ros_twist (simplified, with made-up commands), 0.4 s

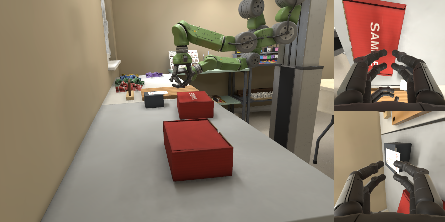R 590 -95 130, 91 4 -42, -42 -2 -91, 20, tips 19 -19 146, 18 17 146, -18 17 146, -18 -17 146. L 566 109 158, 0 1 -100, 100 0 0, 9, tips 18 13 147, 18 -12 146, -18 -12 146, -18 13 147. Base. Camera 757 1259 346, -8 -96 -28, -99 10 -4

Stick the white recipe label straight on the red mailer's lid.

right_twist: {linear: {x: 0.072, y: 0.022, z: -0.111}, angular: {x: 0.00, y: 0.00, z: 0.00}}
right_gripper: {position: 0.019}
right_thumb: {thumb_x: 0.000, thumb_y: -0.005, thumb_z: 0.006}
right_index: {index_x: 0.000, index_y: 0.009, index_z: 0.008}
right_middle: {middle_x: 0.000, middle_y: 0.009, middle_z: 0.008}
right_ring: {ring_x: 0.000, ring_y: -0.009, ring_z: 0.008}
left_twist: {linear: {x: 0.000, y: 0.001, z: 0.000}, angular: {x: 0.00, y: 0.00, z: 0.00}}
left_gripper: {position: 0.010}
left_thumb: {thumb_x: 0.000, thumb_y: 0.000, thumb_z: 0.000}
left_index: {index_x: 0.000, index_y: 0.000, index_z: 0.000}
left_middle: {middle_x: 0.000, middle_y: 0.000, middle_z: 0.000}
left_ring: {ring_x: 0.000, ring_y: 0.000, ring_z: 0.000}
cmd_vel: {linear: {x: 0.000, y: 0.000}, angular: {z: 0.000}}
